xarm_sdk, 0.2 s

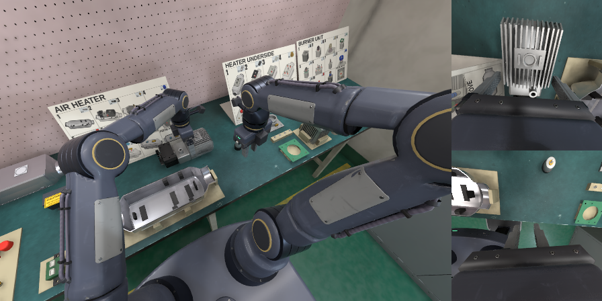R 311 -281 192, 0 0 -100, 16 -99 0, 30. L 543 -128 75, 0 -1 -100, -100 2 0, 110. Base. Head -29 53. Camera 37 -38 672, 52 -29 -80, -49 -87 0
right.set_servo_cartesian([310.8, -280.6, 192.2, 180.0, -0.1, 9.5])
right.set_gripper_position(229)
left.set_servo_cartesian([542.7, -128.4, 74.5, 179.8, -0.3, -90.9])
left.set_gripper_position(850)
base.move(0.0, 0.0, 0.0)
head.move(-29.1, 53.3)

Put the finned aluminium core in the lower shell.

left.set_servo_cartesian([541.9, -128.6, 66.3, 179.9, -0.3, -90.9])
base.move(0.0, -0.1, 0.0)
